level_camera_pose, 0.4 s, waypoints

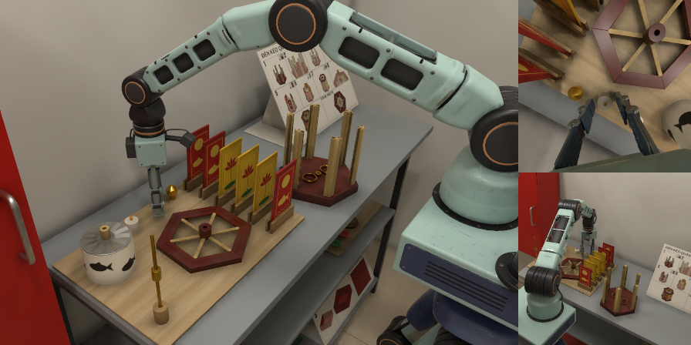R -210 641 843, 1 100 0, 21 0 -98, 45. Base. Camera 1501, 2 55 84, 100 -4 0
R448660461501600500521500402045 B500500500

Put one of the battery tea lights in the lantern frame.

R448660461500600501521501402021
